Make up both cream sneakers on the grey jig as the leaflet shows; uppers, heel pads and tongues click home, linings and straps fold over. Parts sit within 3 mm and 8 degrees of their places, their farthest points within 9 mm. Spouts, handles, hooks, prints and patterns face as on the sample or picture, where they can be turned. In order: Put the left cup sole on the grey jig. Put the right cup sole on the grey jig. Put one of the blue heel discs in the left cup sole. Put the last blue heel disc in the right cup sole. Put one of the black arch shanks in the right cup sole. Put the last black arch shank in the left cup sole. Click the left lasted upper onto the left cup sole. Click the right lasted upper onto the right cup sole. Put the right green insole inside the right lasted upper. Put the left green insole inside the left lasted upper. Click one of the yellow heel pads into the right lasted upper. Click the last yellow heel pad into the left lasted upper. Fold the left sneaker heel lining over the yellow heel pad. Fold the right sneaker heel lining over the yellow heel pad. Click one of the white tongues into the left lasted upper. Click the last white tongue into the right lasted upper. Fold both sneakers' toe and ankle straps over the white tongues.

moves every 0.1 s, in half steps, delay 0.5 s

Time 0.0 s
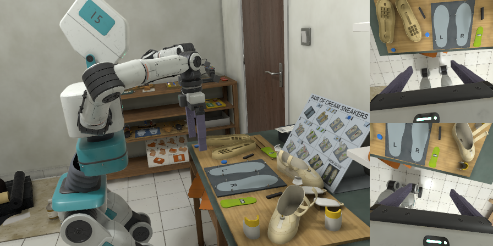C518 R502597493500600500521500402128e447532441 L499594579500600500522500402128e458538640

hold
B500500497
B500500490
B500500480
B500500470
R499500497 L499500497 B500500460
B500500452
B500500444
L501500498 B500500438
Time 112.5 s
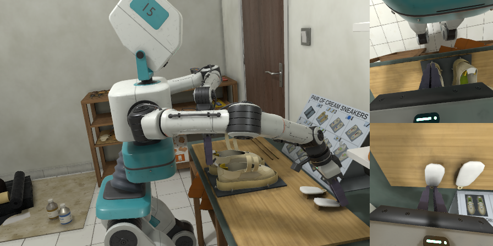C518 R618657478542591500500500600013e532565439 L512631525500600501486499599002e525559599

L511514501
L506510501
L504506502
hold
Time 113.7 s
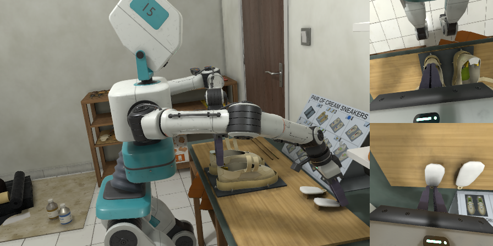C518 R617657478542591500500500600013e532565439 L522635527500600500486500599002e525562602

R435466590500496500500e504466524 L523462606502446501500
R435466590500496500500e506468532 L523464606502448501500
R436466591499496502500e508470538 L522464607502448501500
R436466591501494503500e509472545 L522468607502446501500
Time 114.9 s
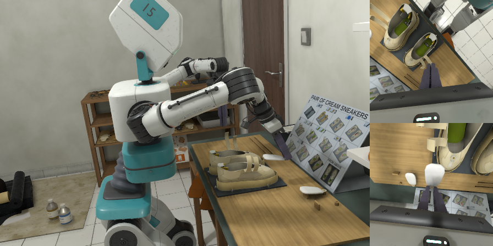C518 R584631525542591503493500600013e534544456 L534613585500600499409500541002e499554651

R438506588502494501500e492502583 L511536550502476501500
R447514574 L508524533500484500500
R466524546500498500500 L504512515
R486532520
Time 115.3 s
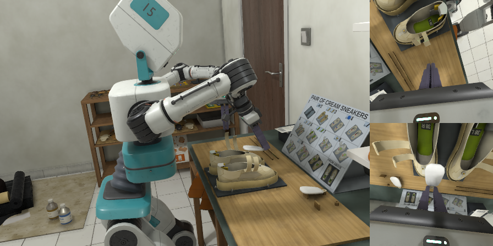C518 R569628546542591504489501599013e535541473 L538626606500600499400500506002e487561661

R498522504
hold
R500500500
hold
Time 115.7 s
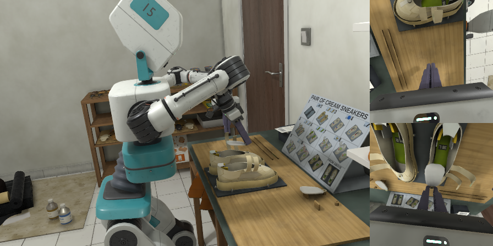C518 R555629565542591505486500599013e534541491 L540635618499600499401499486002e482565665

R501496498
R502476487501496498500
R503454472501492498500
R507444445502488496500
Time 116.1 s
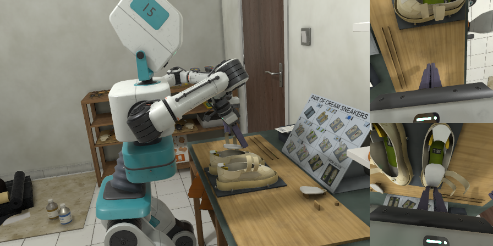C518 R553634567542591506486500599013e534544495 L540635618500600500401500486002e482565665

R509442420501482494500
R509440406501478494500
R510440404503476495500e474474364
R511442403503476495500e461484360
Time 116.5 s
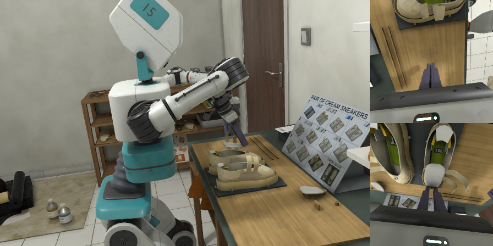C518 R554632566542590506485500599013e534542493 L540635618500600500401500486002e482565665

R512446401503478495500
R512466396503476495500
R511492394503474495500
R510518395504476493500e427566369
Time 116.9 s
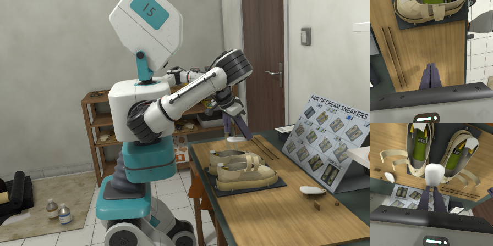C518 R555617548545588515469499595013e532535470 L540635618500600500401500486002e482565665

R509540406503478495500e425572391
R506572434502484496500e449570432
R504602464501492498500e482558469
R504614484e505548489
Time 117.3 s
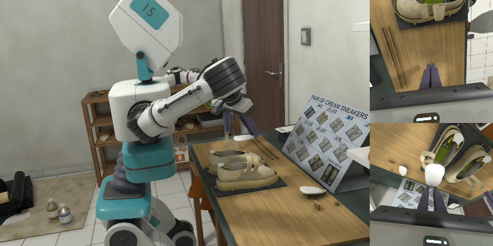C518 R558607525545585527452498588013e522536437 L540635618500600499401500486002e482565665

R500614491e517544502
R498608495501498498500e519542507
R499600497e517546506
R501576498e514542507
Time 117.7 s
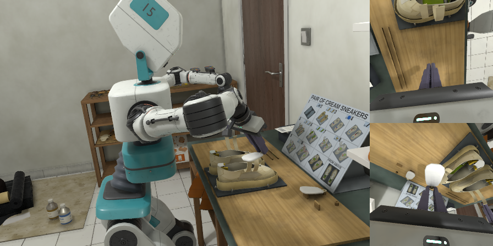C518 R560620508543583536439498580013e507552414 L540635618500600500401500486002e482565665

R501552498e507540504
R501534498
R499528497
R500516500
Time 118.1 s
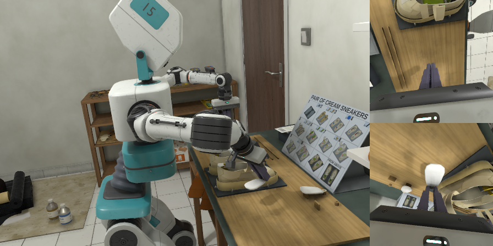C518 R560645506543582536438498579013e510562413 L540635618500600500401500486002e482565665

R500506500500500500517
hold
R500500500
hold
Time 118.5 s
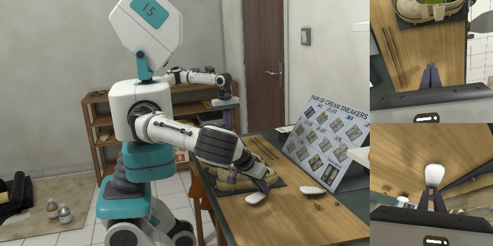C518 R560656505544582537438498578013e512570414 L540635618500600500401500486002e482565665

hold
hold
hold
hold
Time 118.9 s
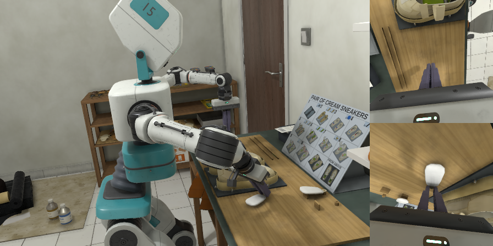C518 R560657505544582537438498578019e512572414 L540635618500600500401500486002e482565665

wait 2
R500498500
R497482496
R492466494501496498500
R484476487501492494500
R479492485502490492500
R486500488503494495500
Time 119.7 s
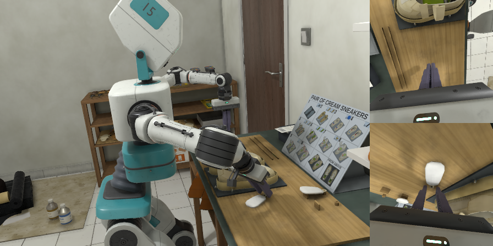C518 R560657506544582537438498578030e512572415 L540635618500600500401500486002e482565665

hold
hold
hold
hold
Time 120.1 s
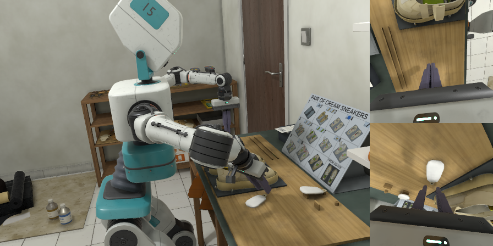C518 R558653505544581538436499577030e508570411 L540635618500600500401500486002e482565665

hold
hold
R501502498
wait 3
R507512508500504500500
R515524514500506500500
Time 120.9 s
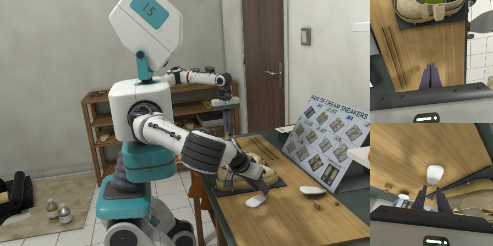C518 R556653502545580540434500575030e504571409 L540635618500600500401500486002e482565665

R517528515
R514524512
R510514507
R505506503
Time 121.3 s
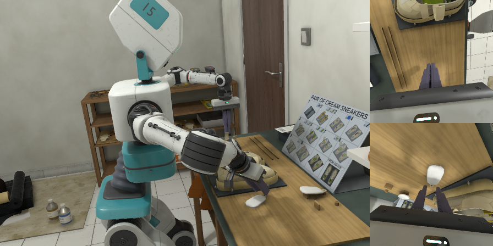C518 R556653502545580540434500575030e504571409 L540635618500600500401500486002e482565665

hold
hold
R499500502500500500476
hold
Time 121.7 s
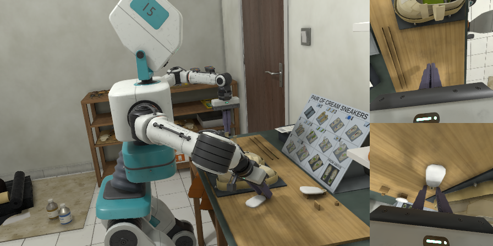C518 R560659505546580539436500576030e510574413 L540635618500600500401500486002e482565665

hold
hold
hold
hold
hold
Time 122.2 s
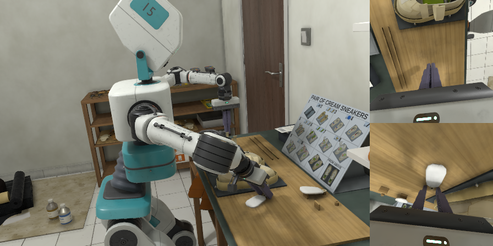C518 R560659506546580539436500577030e511574413 L540635618500600500401500486002e482565665

hold
R500472500
R500442500
R500418500
R499404502497502501500
R500392504e490452497
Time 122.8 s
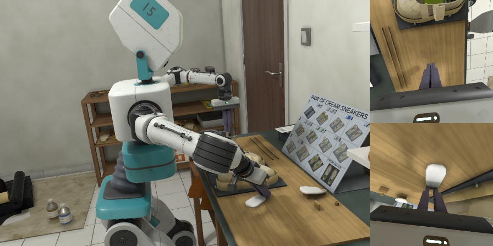C518 R560659506546580539436500577013e511574413 L540635618500600500401500486002e482565665

R501386507500502500500e489448499
R498384513500504500500e496450504
R497388523499506502500e513448520
R496414554497512505500e551432559
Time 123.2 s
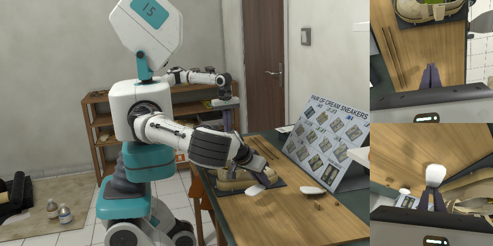C518 R560645506546580539436500577013e508570411 L540635618500600500401500486002e482565665

R493446586496520509500
R492476606494528508500 L501500503
R489502611496530509500
R488532608496526509500e571468654
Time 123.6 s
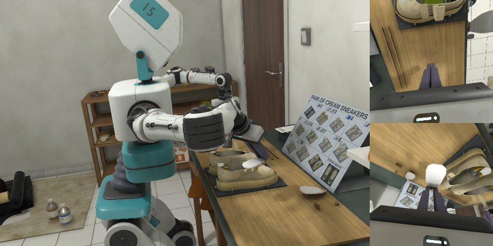C518 R560619508547580537438500578013e506559411 L540635618500600500401500486002e482565665

R489556602497524510500e555492650
R488566599498524508500e542514644
R487568597498524508500e529528638
R489566593498522508500e517534627
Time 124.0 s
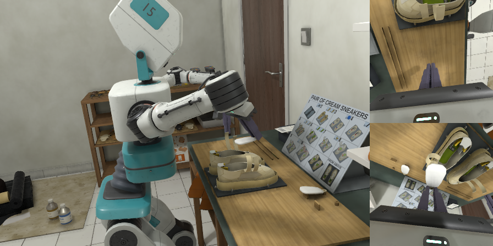C518 R558609527548584525452501588013e522543432 L540635618500600500401500486002e482565665

R489560584501520507500
R492550561502514505500
R497538537501508503500
R501522516
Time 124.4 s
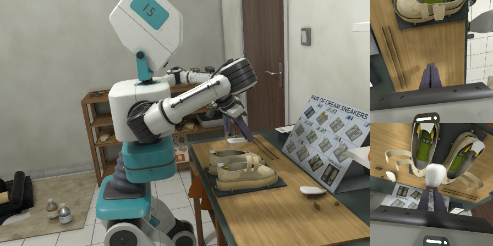C518 R555621550545588513471501596013e534540466 L540635618500600500401500486002e482565665

hold
hold
hold
R515508501500502504500
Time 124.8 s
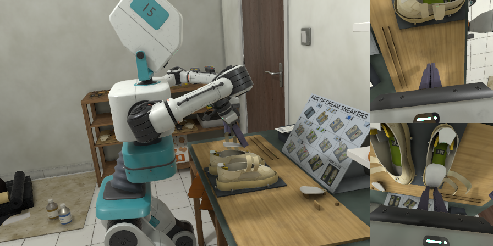C518 R553633566542591506484501599013e536548490 L540635618500600500401500486002e482565665

R528516503500504509500
R521522502498504508500
R510520503
R502516501500500500500
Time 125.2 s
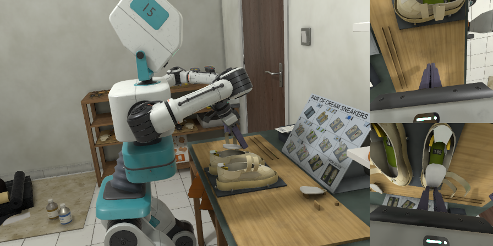C518 R553635567542591506485500599013e536550493 L540635618500600500401500486002e482565665

R500510500
R501508498
R501512498
R501516498499500502500
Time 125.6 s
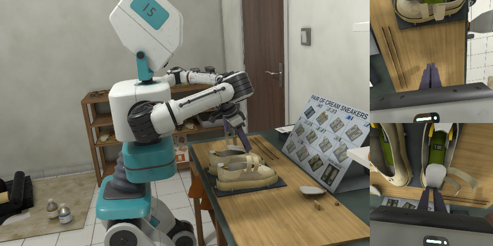C518 R557638568537593504488500599013e537553493 L541635618500600500401500486002e482565665

R501520498
R501522498
R501524498501500503500
R500526500
R500528500
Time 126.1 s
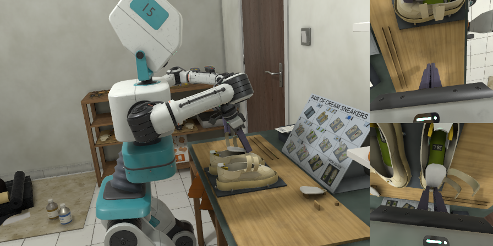C518 R557640568538592505487500599013e537555493 L540635618500600500401500486002e482565665

hold
hold
R501520498
R501514498499500502512
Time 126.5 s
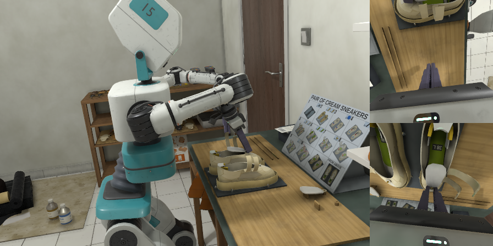C518 R557640568538592505487500599014e538555493 L540635618500600500401500486002e482565665

R500506500
R500502500
R500500500500500500500
hold
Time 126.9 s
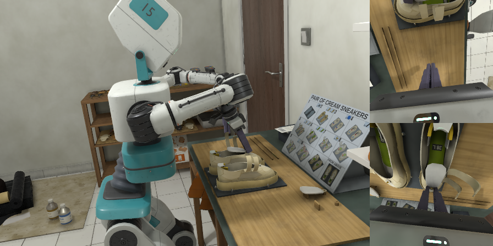C518 R557640568538593505488499599014e538555493 L540635618500600500401500486002e482565665

hold
R501494498 L500500496
R506472492 L497500470
R516454481 L495498439
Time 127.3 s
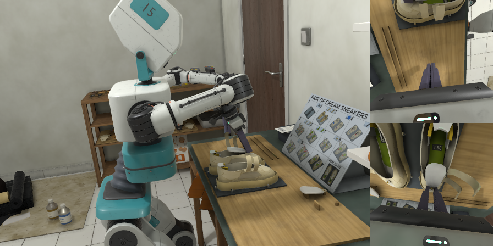C518 R557640568537593505488500599014e538555493 L540635618500600500401500486002e482565665

R538472450498500504500 L494498423
R562500421498498508504 L493498420500498500519
R572518409500498509500 L495498430
R573524407498500508500e505514420 L496498446500500500500
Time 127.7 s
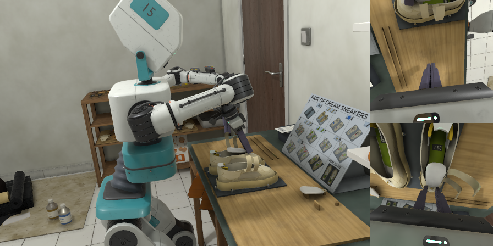C518 R557640568537593505488500599026e538555493 L540635618500600500401500486002e482565665

R572526406498500508500e501516431 L496500471
R573524407498500508500e498520436 L500500491
R573526407498500508500
R572524409498500508500
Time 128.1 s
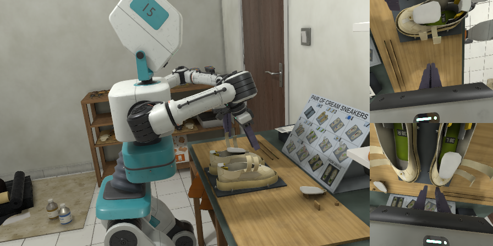C518 R566634557535594504487500599026e539553481 L539635603500600500401500485002e491564660

R572524409499500506500
R572524409499500506500
R570522410498500508500
R567522415499500506500
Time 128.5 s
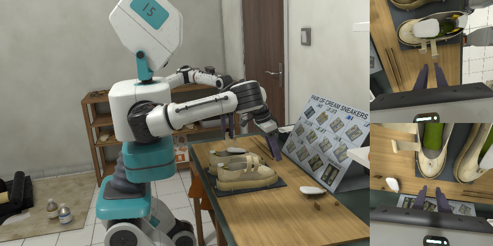C518 R582640536528596504487500599030e539557465 L539634595500600500401500485021e495563656

R551520434498498504500
R533516456499498502500
R519508480
hold
